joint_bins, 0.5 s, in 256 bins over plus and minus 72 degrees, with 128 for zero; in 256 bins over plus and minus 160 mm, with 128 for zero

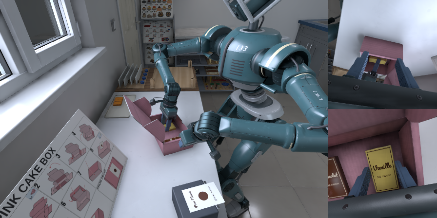R joints 83 24 -108 106 -116 72 -91, 424 -56 26, 21 0 -98, 1 -100 0, 51. L joints 69 67 -78 110 -72 64 -56, 415 202 128, 0 -58 -82, 100 0 0, 57. Torso joints 343. Base. Camera 675 696 641, -26 -80 -54, -94 34 -4

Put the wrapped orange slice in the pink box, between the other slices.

128 128 128 128 128 128 128 153 128 128 128 128 128 128 128 132 128 128 128 128
